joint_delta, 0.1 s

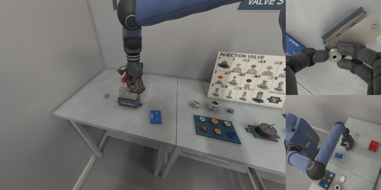R joints 125 16 -104 115 -71 28 152, 602 70 119, 1 0 -100, 79 61 1, 14, tips 0 -19 158, 15 16 159, -15 18 160. Torso joints 503. Base. Head 3 40. Camera 140 2 478, 76 4 -65, 5 -100 0

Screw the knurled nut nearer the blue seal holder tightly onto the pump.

R493501509499489497651486t500507497i500497499m500493497 B500500500 E501500
